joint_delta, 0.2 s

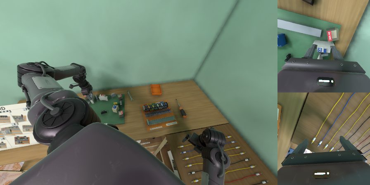R joints 0 -3 -15 103 -10 -104 25, 432 -102 59, 0 0 -100, 0 -100 0, 110. L joints 92 97 -128 58 -58 18 23, 205 736 72, 0 0 -100, 55 84 0, 58. Torso joints 803. Base. Head 43 48. Camera 112 58 712, 49 45 -75, 68 -73 0

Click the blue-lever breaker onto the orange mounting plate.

R499500500499500502500500 L472496510502516509511500 T501 B500500500
